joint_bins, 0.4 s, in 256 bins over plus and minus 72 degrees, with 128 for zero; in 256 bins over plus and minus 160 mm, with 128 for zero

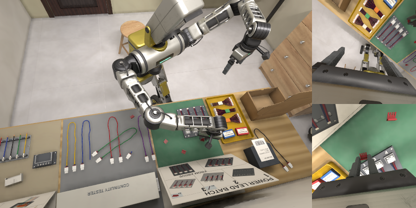R joints 91 9 -93 63 92 -88 100, 536 -33 46, 0 0 -100, -73 -68 0, 21. L joints -27 136 57 100 -47 100 -134, 367 226 305, 0 0 -100, 0 -100 0, 110. Torso joints 305. Base. Camera 543 -455 914, -33 34 -88, 61 79 8

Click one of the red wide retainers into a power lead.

131 113 128 130 132 127 117 0 128 128 128 127 128 128 128 255 127 128 128 128
